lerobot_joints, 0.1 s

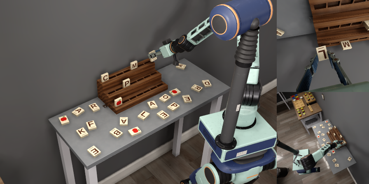R joints 28 32 50 123 32 -23 125, 620 174 188, 75 28 -60, -39 92 -6, 39. Torso joints 383. Base. Camera -923 831 1245, 74 -27 -62, -34 -94 0
{"j1.pos": 28.0, "j2.pos": 31.9, "j3.pos": 50.1, "j4.pos": 123.5, "j5.pos": 32.1, "j6.pos": -22.9, "j7.pos": 124.8, "grip.pos": 28, "t1.pos": 382.5, "forward.pos": 0.0, "left.pos": 0.0, "turn_left.pos": 0.0}

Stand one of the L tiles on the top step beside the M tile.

{"j1.pos": 30.6, "j2.pos": 42.8, "j3.pos": 56.7, "j4.pos": 127.5, "j5.pos": 19.7, "j6.pos": -43.7, "j7.pos": 132.6, "grip.pos": 22, "t1.pos": 382.5, "forward.pos": 0.0, "left.pos": 0.0, "turn_left.pos": 0.0}
